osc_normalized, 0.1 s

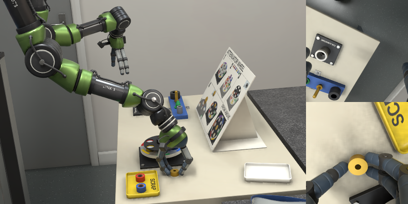R 541 -187 17, 0 0 -100, -94 34 0, 23, tips 0 -21 145, 12 20 147, -12 19 147. L 308 457 186, 0 0 -100, -43 90 0, 126, tips 0 75 145, 12 -74 147, -12 -74 147. Base. Camera 569 -1539 743, -6 94 -34, 100 4 -7

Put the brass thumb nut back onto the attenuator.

[0.000, 0.000, 0.000, 0.000, 0.000, 0.000, 0.93, 0.000, 0.022, -0.010, 0.000, -0.022, -0.007, 0.000, -0.019, -0.008, 0.000, 0.000, 0.000, 0.000, 0.000, 0.000, -1.00, 0.000, 0.000, 0.000, 0.000, 0.000, 0.000, 0.000, 0.000, 0.000, 0.000, 0.000, 0.000]
